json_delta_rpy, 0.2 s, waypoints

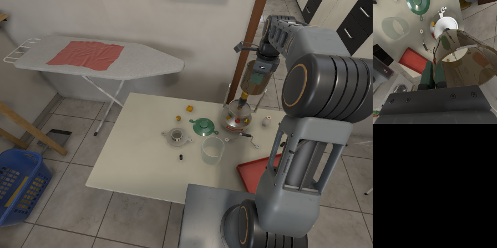R 563 -11 362, 0 0 -100, 96 -27 0, 6. Base. Camera 11 177 812, 56 8 -83, 15 -99 0

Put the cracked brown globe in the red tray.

{"arm": {"position": {"x": -16.3, "y": -5.4, "z": 12.9}, "rotation": {"roll": 0.0, "pitch": 0.0, "yaw": -13.5}, "grip": 0.05}}
